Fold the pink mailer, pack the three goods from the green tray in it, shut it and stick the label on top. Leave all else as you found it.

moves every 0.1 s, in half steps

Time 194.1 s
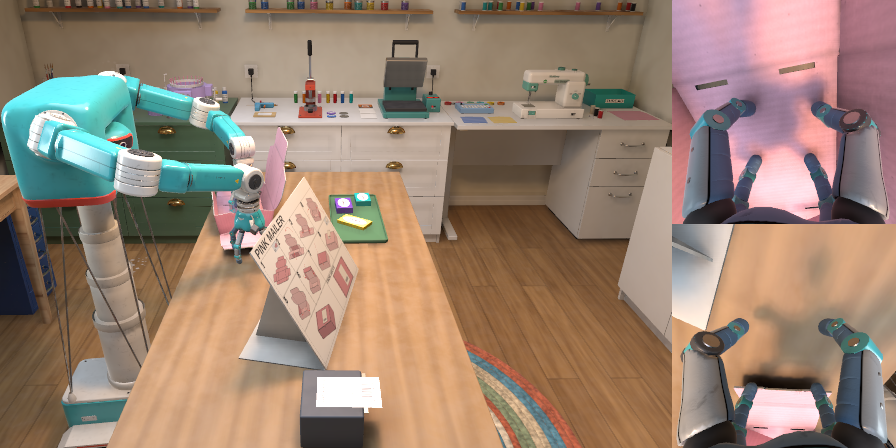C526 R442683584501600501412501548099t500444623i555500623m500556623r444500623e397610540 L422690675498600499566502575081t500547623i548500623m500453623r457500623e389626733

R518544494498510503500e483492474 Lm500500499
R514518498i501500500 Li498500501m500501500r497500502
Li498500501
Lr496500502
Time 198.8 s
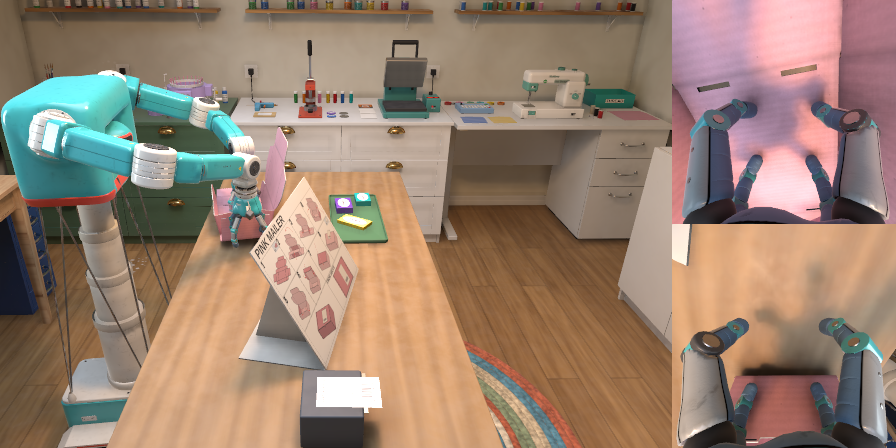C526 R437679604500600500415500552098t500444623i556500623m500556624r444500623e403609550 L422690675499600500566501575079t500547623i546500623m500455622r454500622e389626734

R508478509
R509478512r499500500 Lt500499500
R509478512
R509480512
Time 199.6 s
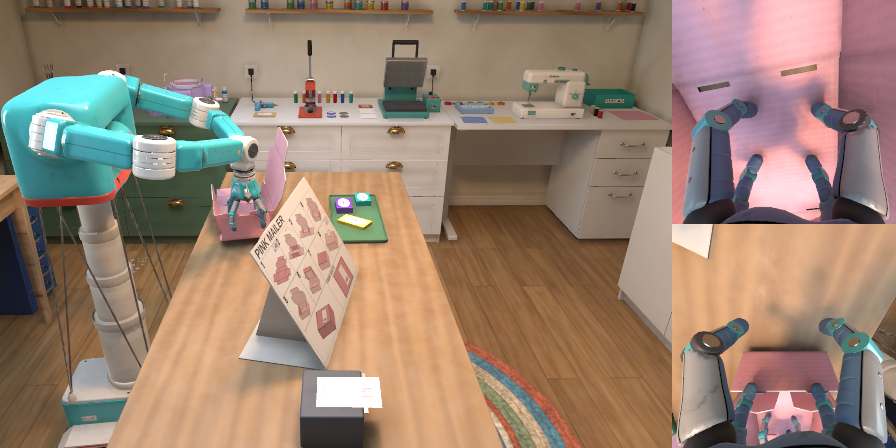C526 R436669608500600500415500552099t500444623i556500623m500556623r444500623e403604551 L422690675498600500566501575078t500546623i545500623m500455623r454500623e389626733

Lr486500501
Rm500502500 Lm500498500
hold
Lr485500500
Li505500500
R512506504
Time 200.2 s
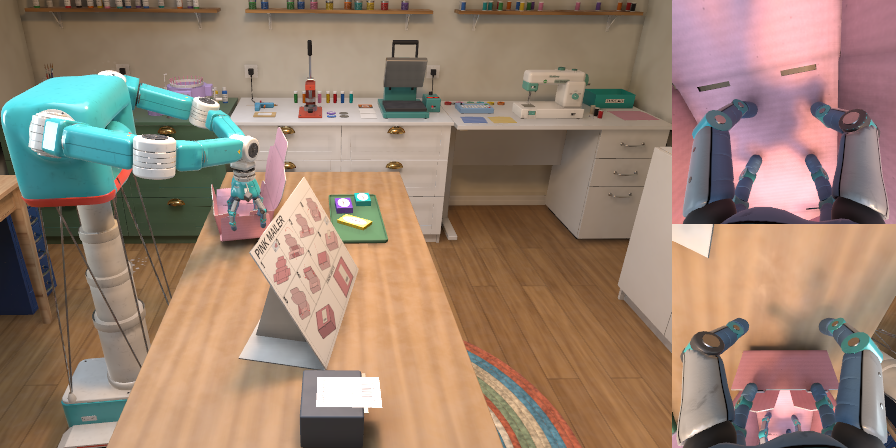C526 R436669608500600500415500552099t500444623i556500623m500556623r444500623e404604551 L422690675499600500566501575080t500546623i546500623m500453623r454500623e389626734

Lr484500500
Rm500502500
hold
hold
R514522496m500502500
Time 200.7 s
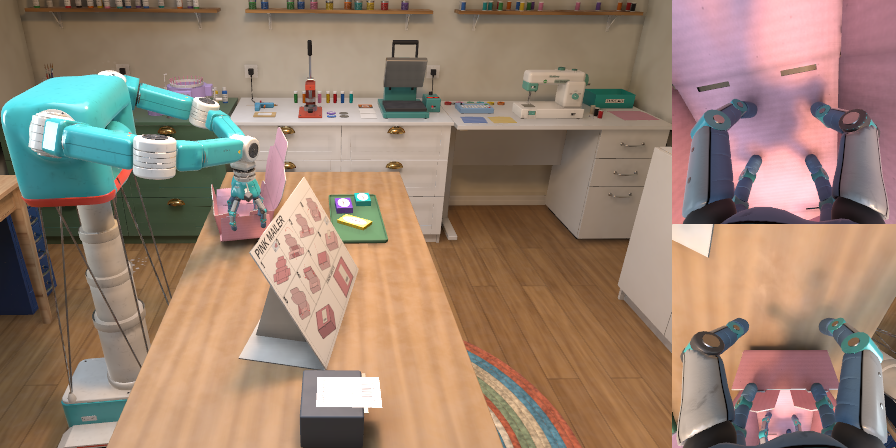C526 R436669608500600500415500552099t500444623i556500623m500556623r444500623e404604551 L422690675499600499566501575080t500546623i546500623m500453623r454500623e389626734

R516538490 L505536504i506500501
R514546488 Lm500501500r483500500
R515546491 Lm500501500
R513546493
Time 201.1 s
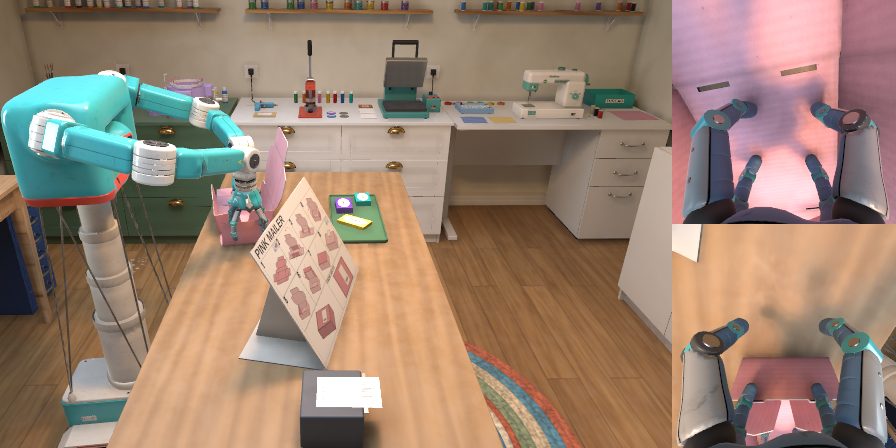C526 R437677605500600500415500552100t500444623i556500623m500557623r444500623e403609550 L422690675499600499566501575080t500546623i546500623m500453623r454500623e389626734

R513544493
R513546493
R515546494
R512538497m500501500
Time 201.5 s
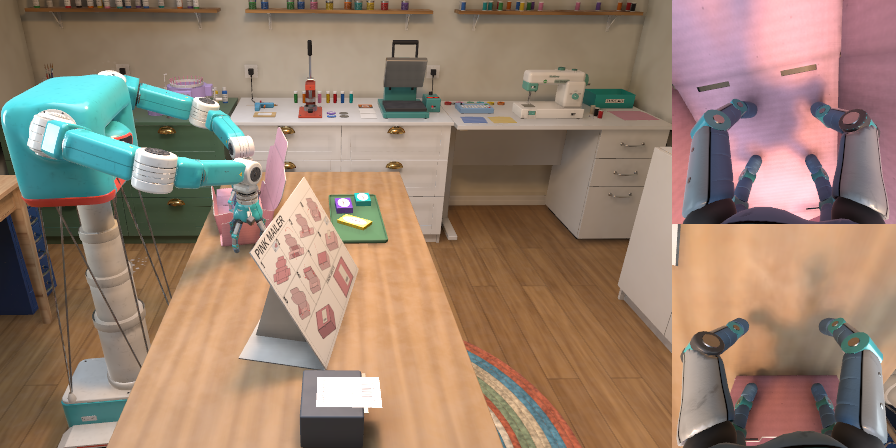C526 R438684603500600500415500552100t500444623i556500623m500557623r444500623e402613550 L422690675499600499566501575080t500546623i546500623m500453623r454500623e389626734

R512528501m500500499 Li507500501r482500500
R511524506m500500499
R509522507
R507516513m500501500
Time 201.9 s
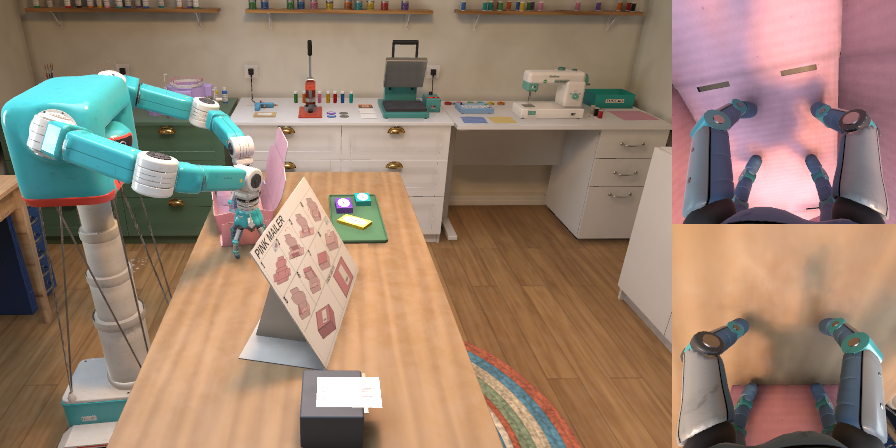C526 R438689603500600501415500552098t500444623i556500623m500556623r444500623e402615551 L422690675499600499566501575080t500546623i546500623m500453623r454500623e389626734

R506510518 Lm500502500r482500499
Rr498500501
Lr481500499
Rm500505500r496500500
Lt500501500i508500502
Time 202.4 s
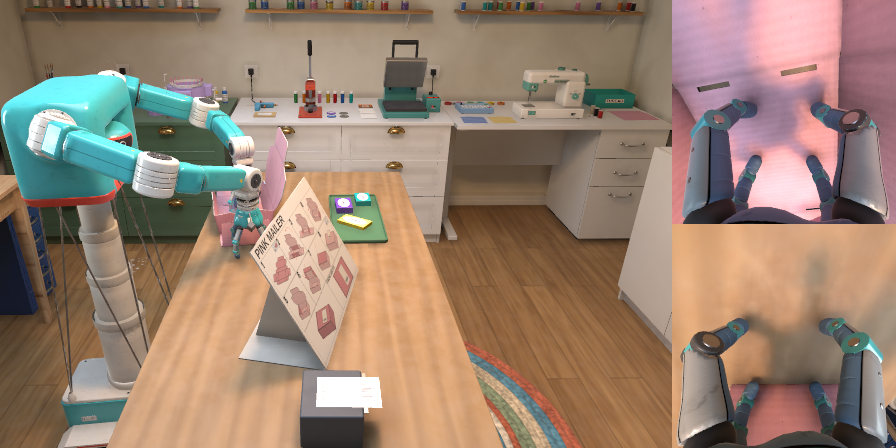C526 R438689604501600500415500552096t500444623i556500623m500553623r447500624e402616552 L422690675499600500566501575080t500546623i546500623m500453623r453500623e389626734

Rm500506500r494500499 Lr483500500
R508510506m500507500
R509510502r493500499 Li508500501m500503501r485500500
R511512499m500508500r493500499 Lr486500500
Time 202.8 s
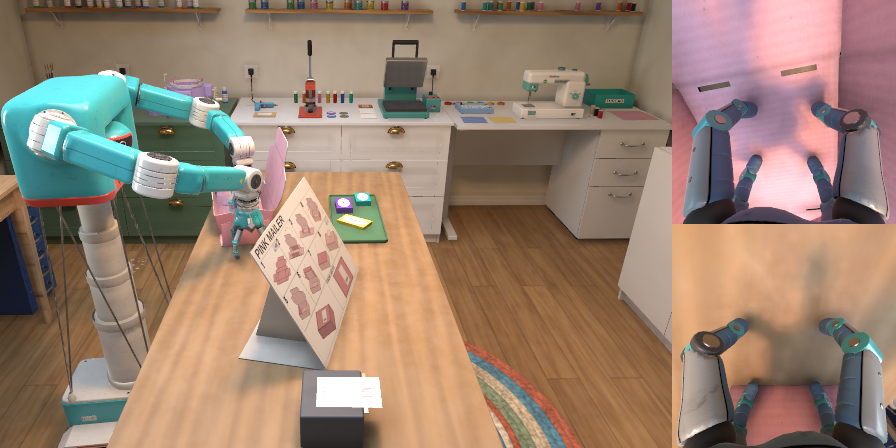C526 R438690604500600501415500552097t500444623i556500623m500555624r445500623e402616551 L422690675498600500566501575080t500547623i546500623m500454623r451500623e389626733

R511514499m500508499r493500499 Li509500501
R509512505 Lr487500501
R506510515
R505508522 Lr488500501
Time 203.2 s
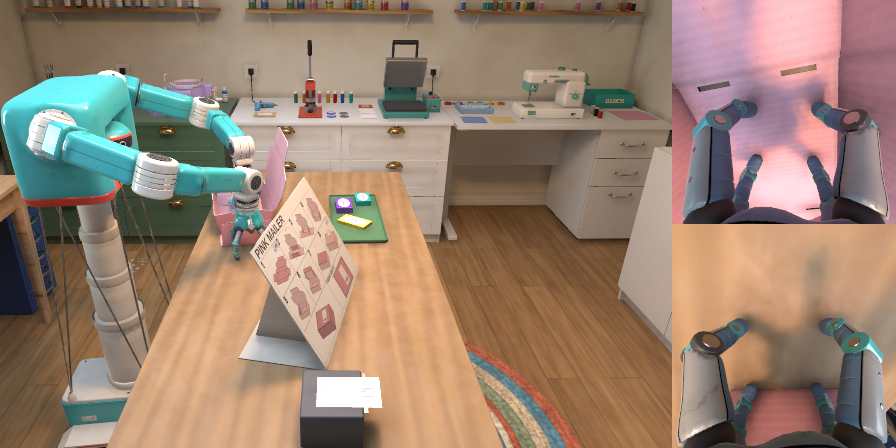C526 R438690603500600500415500552099t500444623i556500623m500557624r443500623e402616551 L422690675499600500566501575079t500547623i546500624m500454623r451500623e389626734

R505508527m500505499r497500500 Li509500500r488500500
Li509500500r489500500
Lm500501500
L505536504
Rm500507498r495500499 Lr490500501
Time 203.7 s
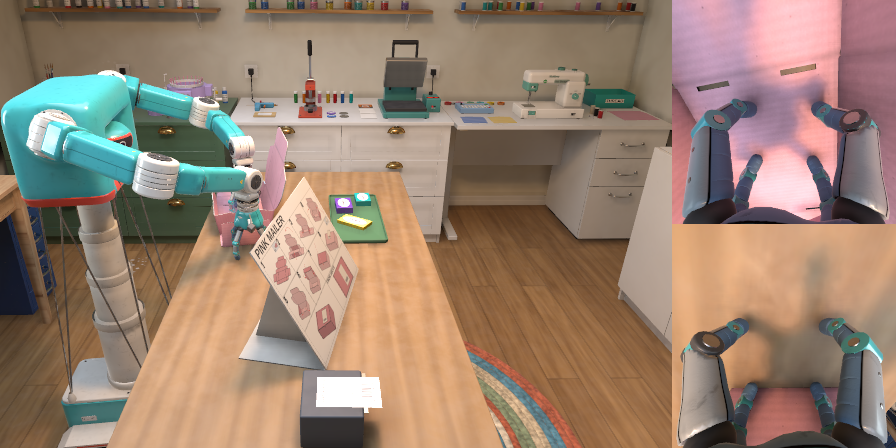C526 R438690604501600500415501552098t500444623i556500623m500555624r444500624e402616552 L422690675499600499566501575079t500547623i546500623m500454623r452500623e389626734

R504508524
R503502525m500508498e496476479 Lr490500501
R503496525 Lr490500501
R503490525 Lr490500501
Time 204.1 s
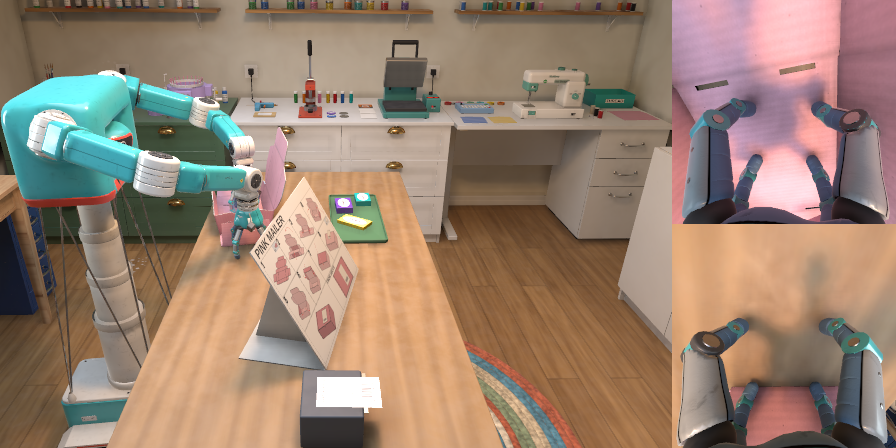C526 R438689604501600499415501553096t500444623i556500623m500553623r446500623e403615552 L422690675499600499566501575079t500547623i547500623m500454623r453500623e389626734

R503488525m500510499r492500499 Lr490500501
R503488525m500511499
R503488525m500512499r491500499
R503488525m500513498 Li507500501r491500501
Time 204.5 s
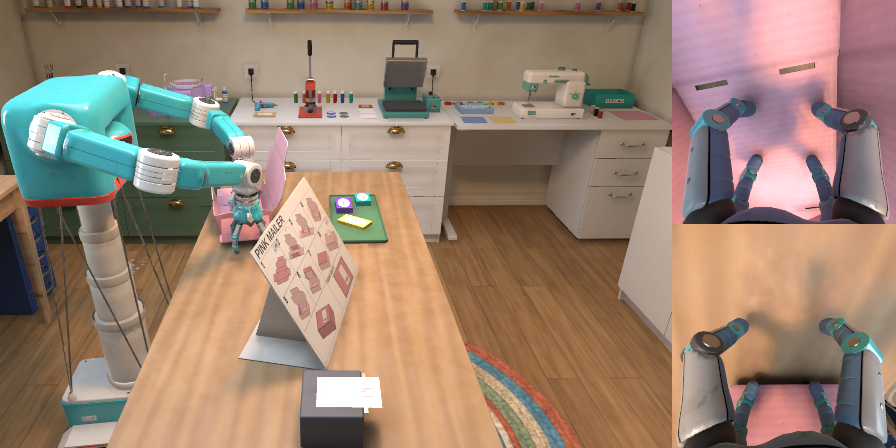C526 R437686605501600499415501553095t500444623i556500623m500552623r447500624e403613552 L422690675499600499566501575079t500547623i548500623m500454623r453500623e389626734

R503488525m500514498r489500498 Li506500501m500500501
R502490527m500515498r488500498 Lm500499500
R503490528m500516498
R503492528m500517497r487500498
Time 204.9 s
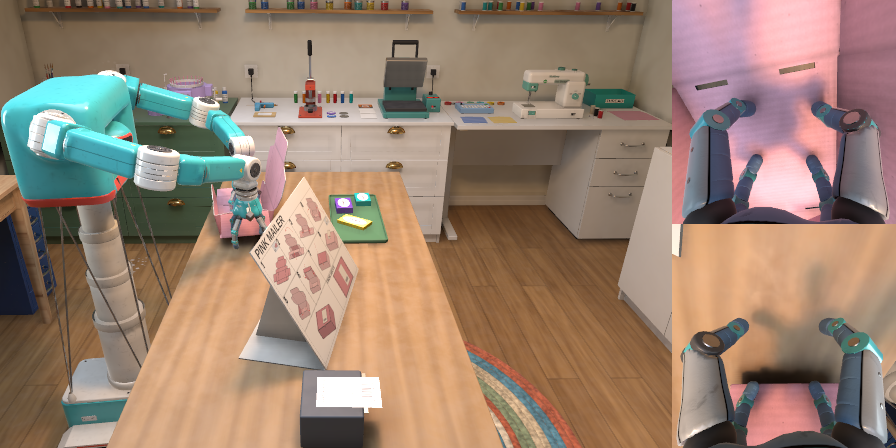C526 R437682606501600499415501553095t500444623i556500623m500552623r447500623e403611552 L422690675499600500566501575079t500547623i548500623m500454623r453500623e389626734

R502494527r486500498
R503500525m500518497 Li505500501
Rm500519497r485500498 Lr492500501
Rm500520496r484500497
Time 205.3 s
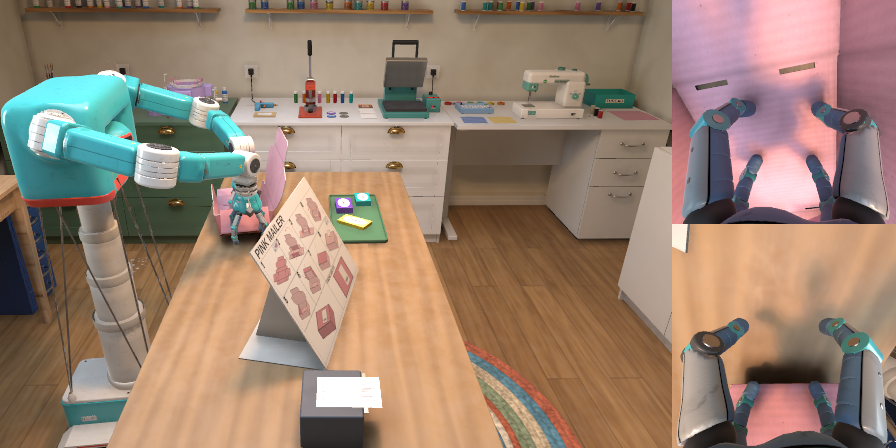C526 R437680607500600500415500552095t500444623i556500623m500552623r447500623e404610552 L422690675499600500566501575079t500547623i548500623m500454623r453500623e389626734

hold
R504510521m500521496r483500497 Li504500501
R503504522m500522496r482500497
R502496527m500523495
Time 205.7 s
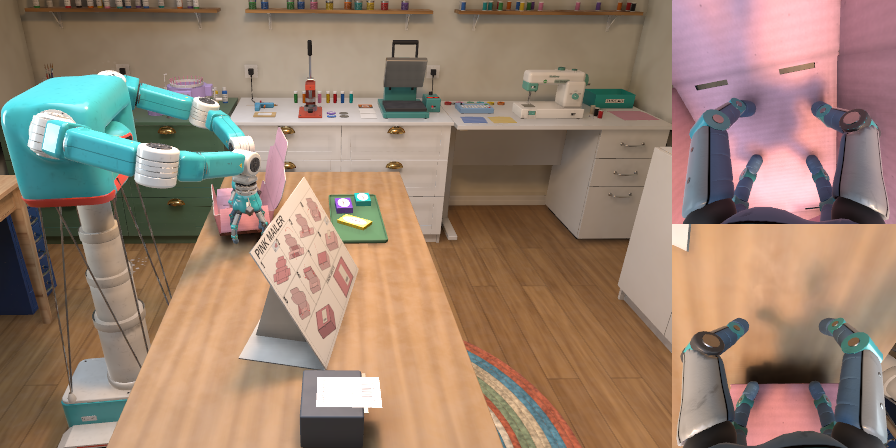C526 R437679608500600500415500552095t500444623i556500623m500553624r447500623e404610552 L422690675499600500566501575079t500547623i548500623m500454623r453500623e389626734

R502494530502500501500r481500496
R499496530506500502500m500523495r481500496 Li503500501
R498500532509498505500m500523495r482500496 Lr493500501
R500504528509498505500m500520495 Lm500498501
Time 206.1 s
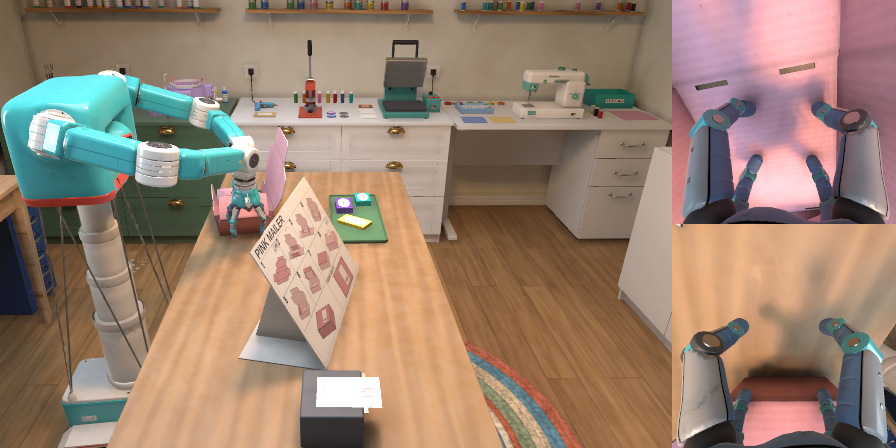C526 R435676613499600506415496552113t500444623i556500623m500570621r431500621e404610553 L422690675499600500566501575079t500547623i547500623m500454623r453500623e389626734

R505496522509500502500m500508497r501500500
R505494519509500502500m500502499r511500503
R505496519508500503500m500498500r514500503 Li502500501
R506498518508500503500m500494501r511500502 Lr494500501
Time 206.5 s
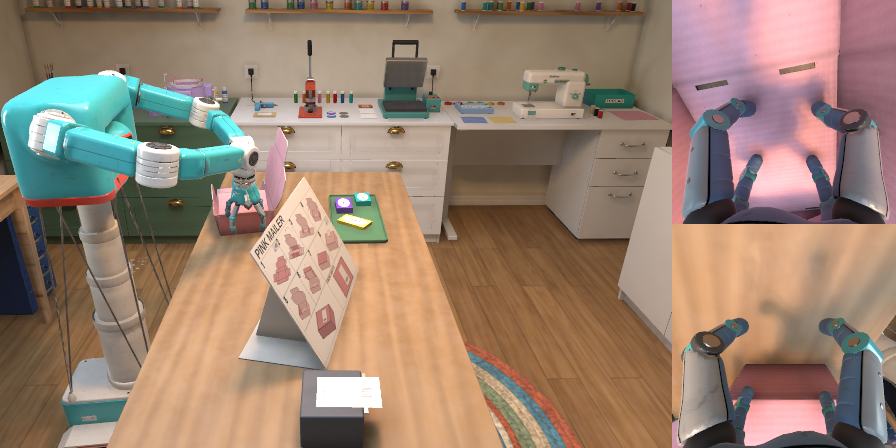C526 R434675617497599512414492551113t500444623i556500623m500571620r439500623e404610553 L422690675499600499566501575079t500547623i547500623m500454623r453500623e389626734

R509500512m500492501 Lm500498500
Rm500491502
Rm500492502
R510506503m500493502 Li501500501
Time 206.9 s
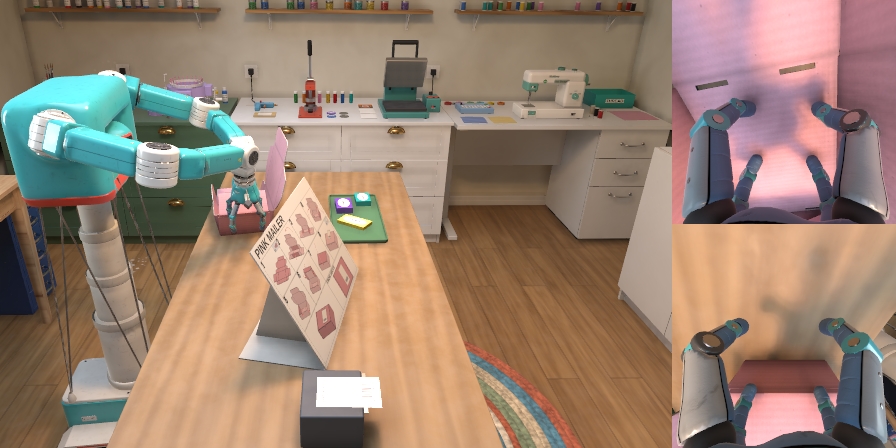C526 R434674618497599513414490551103t500444623i556500623m500560622r443500623e404610553 L422690675499600500566501575079t500547623i547500623m500454623r453500623e389626734

Rm500494501 Lr495500501
Rm500495501 Lm500497500
hold
R510506503m500499500
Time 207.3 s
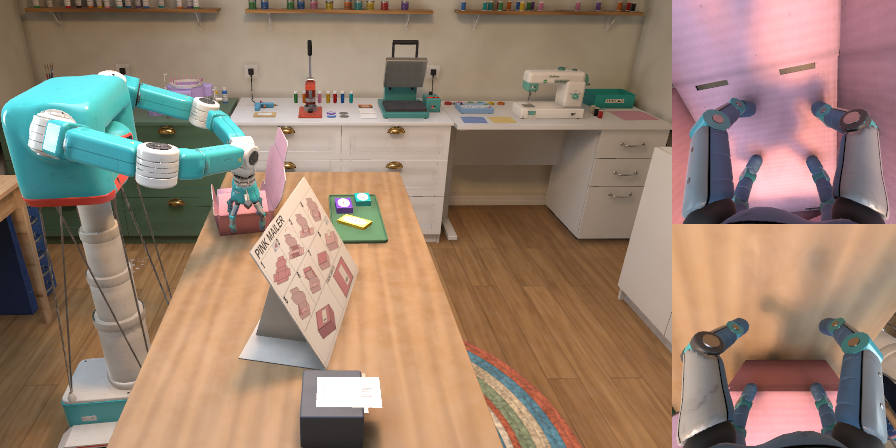C526 R434674618497599514415491551098t500444623i556500623m500555623r444500623e404610553 L422690675499600500566501575080t500547623i547500623m500454623r452500623e389626733

R511504506506500502500m500501500 L505536504i500500501
R510504510519500505500
R509504515525500507500 Lr496500502
R509506517528500510500 Lm500497501
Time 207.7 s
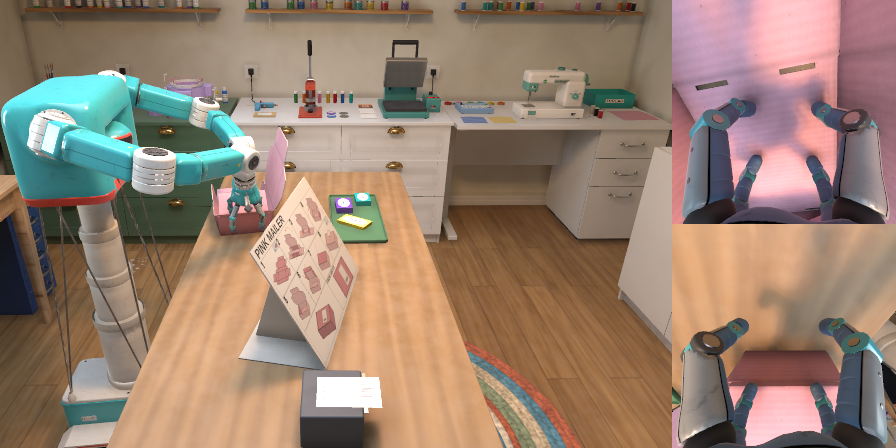C526 R434674619495597525415483550098t500444623i556500623m500555623r444500623e402612550 L422690675499600500566501575080t500547623i547500623m500454623r453500623e389626733

R508508519529500508500
R507512521529500508500 Lr497500502
R504512524525500507500 Li499500501
R503514528516500505500e485500470
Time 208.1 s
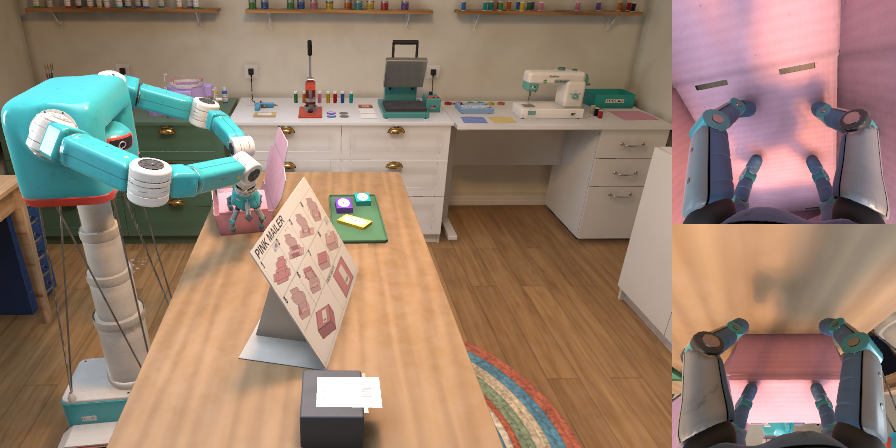C526 R432674625489588546417467544099t500444623i556500623m500556623r444500623e399618547 L422690675499600499566501575080t500547623i547500623m500454623r453500623e389626734

R505512529510500503500
R505512529r499500501
R504512531
R504510531496500499500 Li498500502
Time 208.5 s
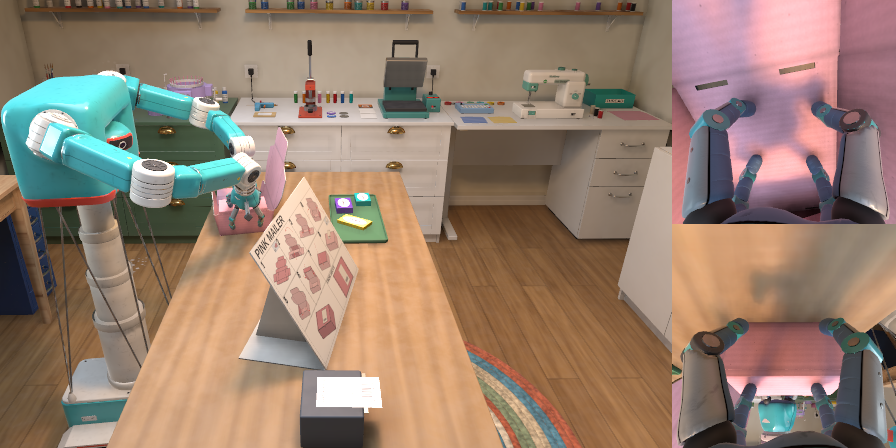C526 R431675631489586549417465543099t500444623i556500623m500556623r442500623e400620549 L422690675499600499566501575080t500547623i547500623m500454623r453500623e389626734

R504506531491500498500 Lr498500502
R505504529487500497500r501500500
R506504525488500499500 Li497500501
R509506512493500499500r502500500 Lm500498500
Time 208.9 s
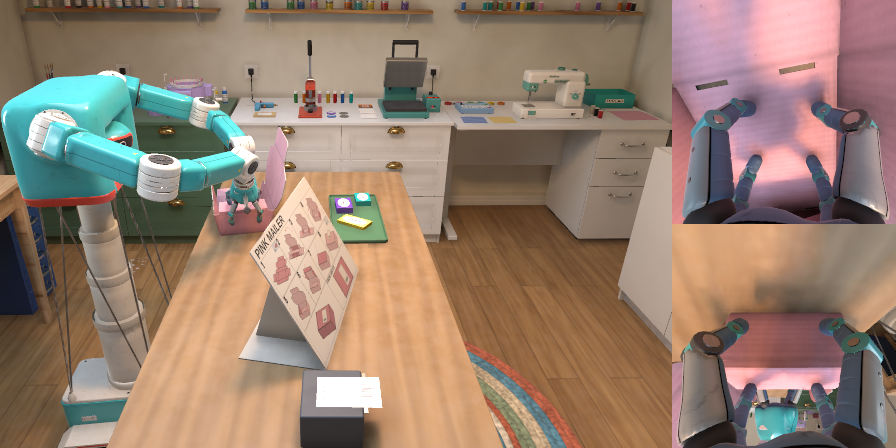C526 R429675636490590543416469545099t500444623i556500623m500557623r443500623e403618554 L422690675499600500566501575080t500547623i547500623m500453623r453500623e389626733

hold
R512506501r502500500
Lr498500501
hold
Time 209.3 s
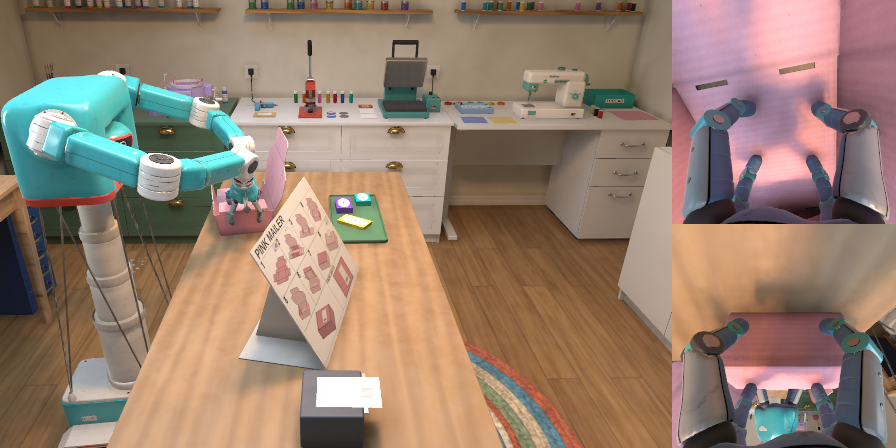C526 R429675636490590543416470545099t500444623i556500623m500557623r443500623e403618555 L422690675499600500566501575080t500547623i547500623m500453623r453500623e389626733

Rr502500500 Li496500500r499500501
hold
Rt500504500i497500500m500496500r505500500
R511506506494500501500t500508500i495500500m500495500 Lm500499500
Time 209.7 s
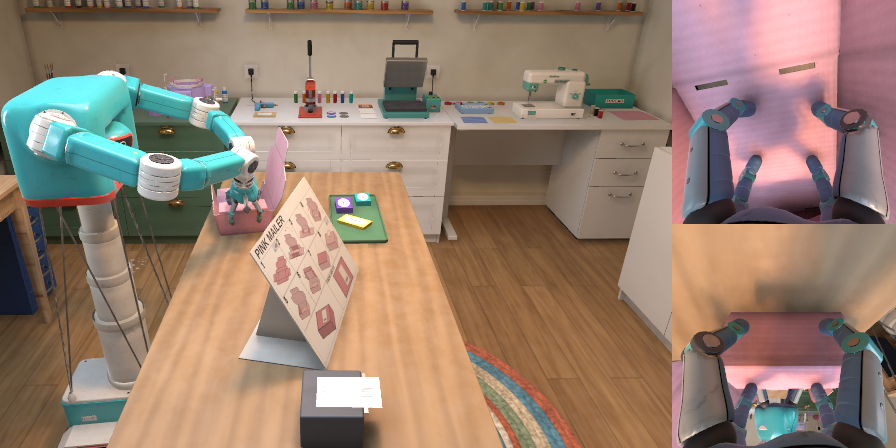C526 R429675636490590542416470545096t500445623i555500623m500555623r444500623e403618555 L422690675499600499566501575080t500547623i548500623m500453623r453500623e389626733

R510506510490500500500t500510500i485500500m500484500r516500500 Li495500501
R509508512487500497500t500524497i464500494m500464494r536500494 L503534505t500499500
R510508510485500496500t500536490i448500481m500448481r553500481 Lr500500502
R509510507482500496500t500538485i451500474m500450474r550500474
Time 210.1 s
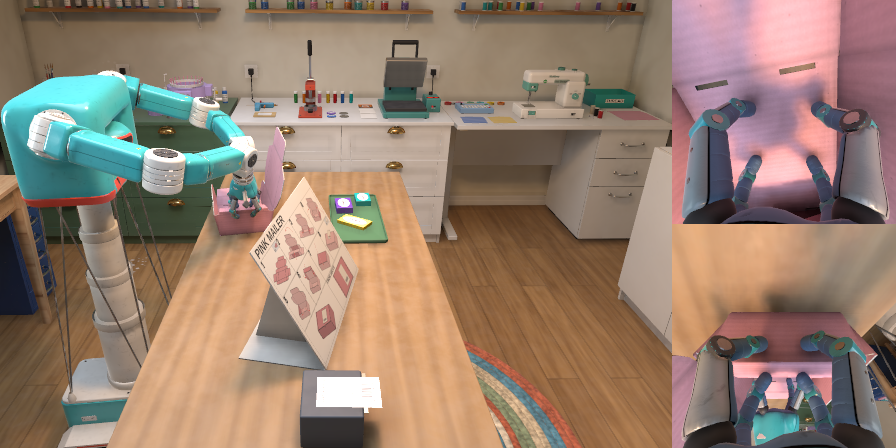C526 R429674637493594534415476548035t500473620i529500621m500522617r479500617e405616558 L422690675499600500566501575080t500546623i547500623m500453623r453500623e389626734

R509512507482500496500t500485502i516500501m500519503r480500503 Li495500501
R505518517484500498500t500471505i528500504m500540510r459500511 Li494500501
R506518515484500498500t500464507i540500506m500550513r455500515
R508526503487500500500t500487501i518500502m500545504r464500505 Lm500500501r501500502
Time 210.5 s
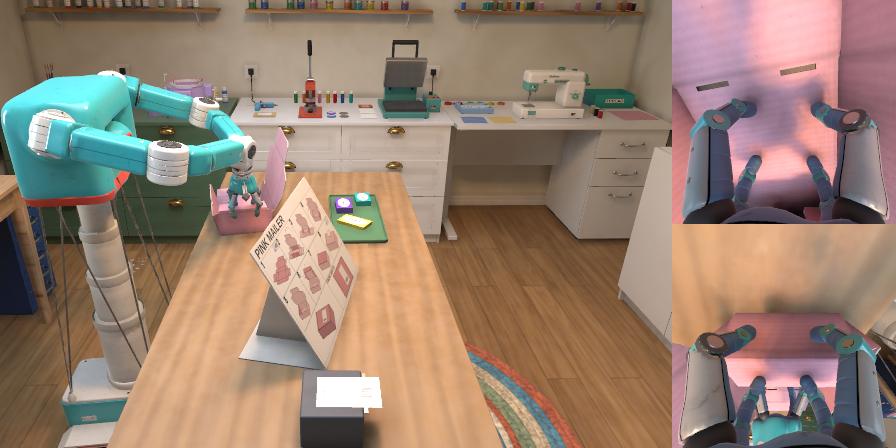C526 R429673639495597524415484550079t500450623i549500623m500543622r457500622e407613563 L422690675499600500566501575080t500546623i546500623m500453623r452500623e389626734

Rt500501500i502500500m500535499r482500500 Lr502500502
Ri495500500m500509500r486500501
Rm500489501r491500501 Li495500501r503500502
Rm500482502r497500501
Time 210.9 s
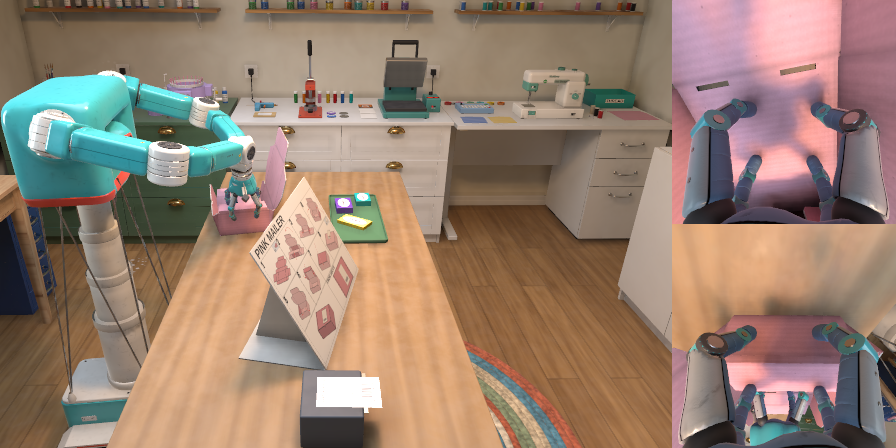C526 R429675639496597524415484550093t500454623i547500623m500560622r442500622e407613564 L422690675499600499566501575080t500546623i546500623m500453623r452500623e389626734

Rm500485501r502500501 Lm500501500
Rm500484501r506500501
Rm500483501r508500502 Lr504500501
Rm500481501r511500502
Rm500480500r513500501
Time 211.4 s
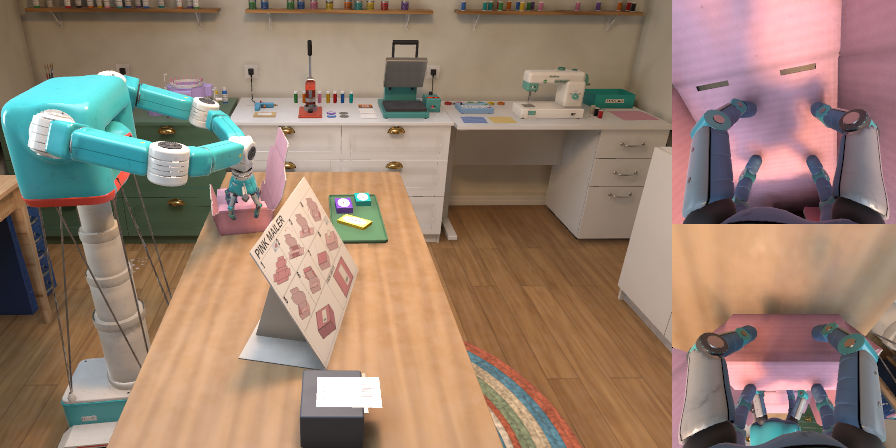C526 R429674639495597524415483550089t500454623i547500623m500556622r442500623e407613564 L422690675499600499566501575080t500546623i546500623m500453623r452500623e389626734

Rm500479500r515500501 Lm500502500r505500501
Rm500479499r516500500
Rm500479499r516500500
Rm500480499r516500500 Lr506500501
